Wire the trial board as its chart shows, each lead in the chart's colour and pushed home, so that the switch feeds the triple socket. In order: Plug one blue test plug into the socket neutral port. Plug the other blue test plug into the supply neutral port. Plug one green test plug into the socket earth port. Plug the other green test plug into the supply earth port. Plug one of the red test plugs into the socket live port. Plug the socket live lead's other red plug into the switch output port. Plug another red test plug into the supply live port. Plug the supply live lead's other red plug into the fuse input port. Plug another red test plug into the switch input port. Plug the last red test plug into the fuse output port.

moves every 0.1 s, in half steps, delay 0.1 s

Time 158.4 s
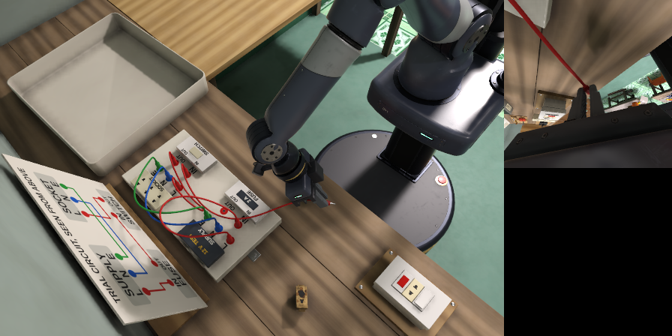C559 R528700345551585485503516599009e542585383

R460472517487482528500
R460478517487482528500
R457486517486480529500
R457492517487480530500
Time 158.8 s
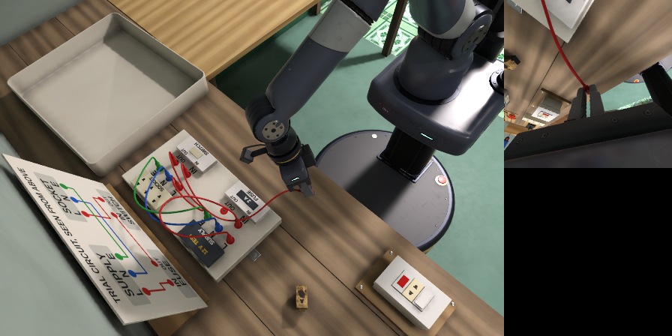C559 R519694348535592482485524596009e547578389

R456494519487480530500
R457494517487480528500
R457494517487482528500
R454494518486482529500
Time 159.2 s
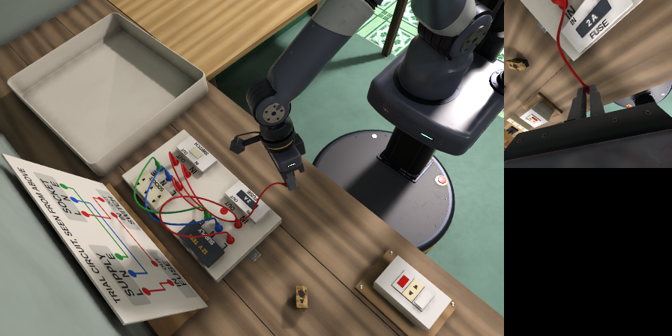C559 R509693352518596477465528589009e549575393

R458492516486480529500
R457492517488480529500
R457494517488480529500
R455492516486480529500
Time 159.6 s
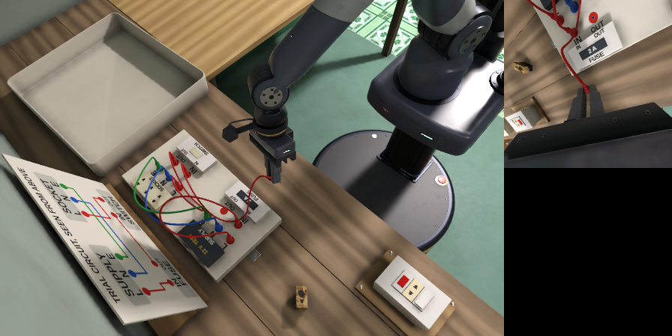C559 R500692355501595469446527580009e550572397

R456492515486480529500
R458492516486482529500
R458490516486482529500
R459490514486480529500
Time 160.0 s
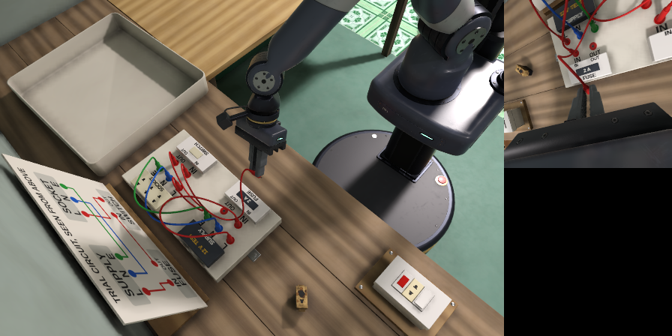C559 R490690359486590458430522568009e549572402

R457492510487480528500
R456496502487480528500
R454504478487480530500
R455514451487482530500
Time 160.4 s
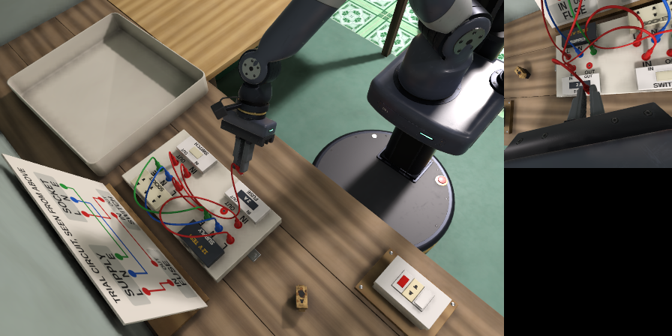C559 R481689360476581447418512555009e545574406

R457520430488482526500
R461524425489484522500
R477522450492490514500
R494516481
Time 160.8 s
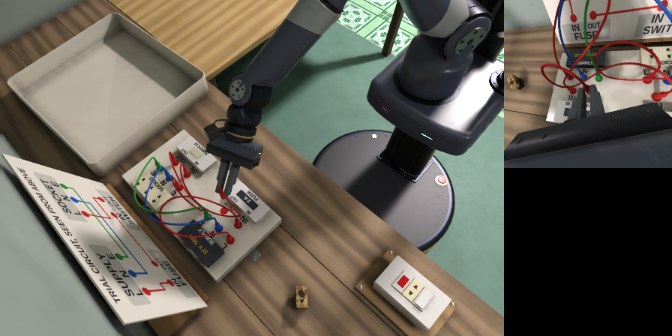C559 R472695346469572437410501545009e537582400

R501508496
hold
hold
hold
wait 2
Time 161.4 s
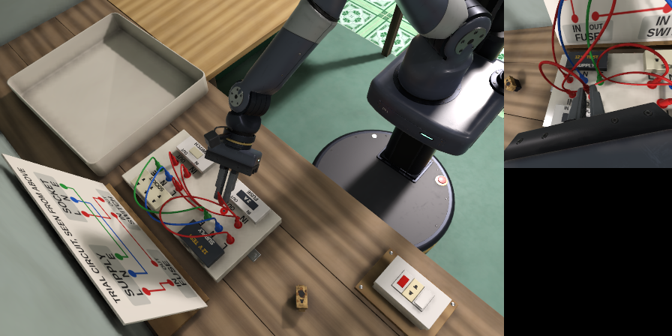C559 R471696344469571436410500544009e535585398

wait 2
R502518501
R502534501
R502532501
R502520501
R500514500
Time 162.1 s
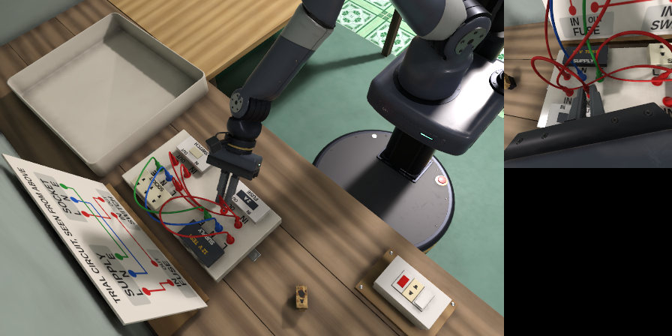C559 R471702345469571436410500544009e532588398

R500512500
R502506501
hold
hold
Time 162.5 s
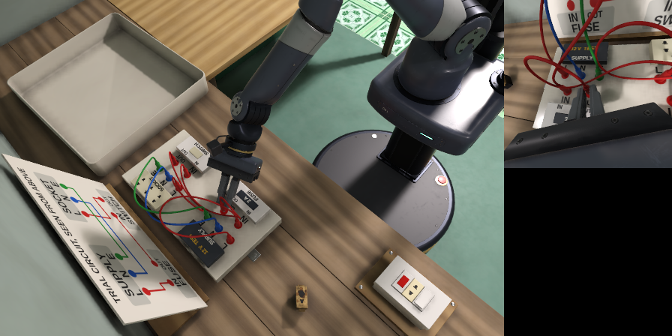C559 R471704344469570436410500544009e531590397

R502510501
R502520501
R502526501
R502526501
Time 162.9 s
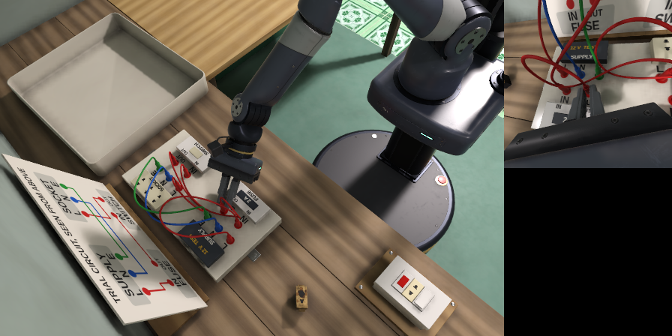C559 R471705344469570436410500544009e530591397

R502524501
hold
hold
R502506501
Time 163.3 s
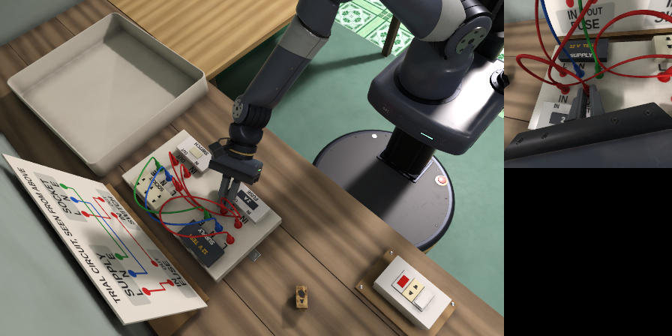C559 R471707344468569435410500544009e529592397

R502498501
R502496501
hold
hold
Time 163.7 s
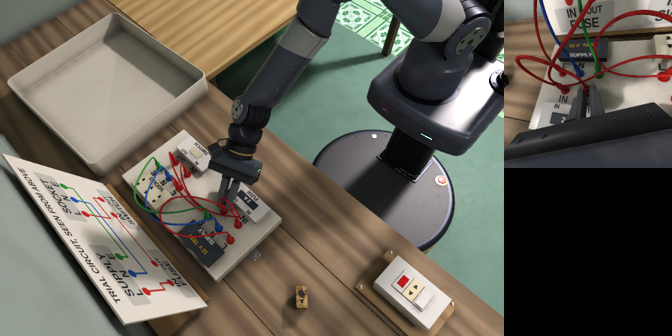C559 R471707344469571436410500544009e530592397

hold
R502498501500500500514
R502500501
hold
hold
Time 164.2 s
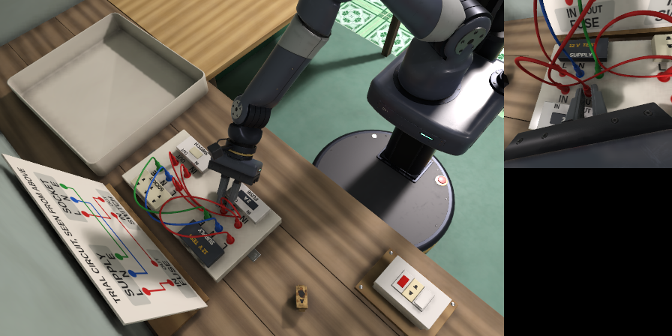C559 R471707344469571436410500544019e530592396

R502498501
hold
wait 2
R512472527
R526446552
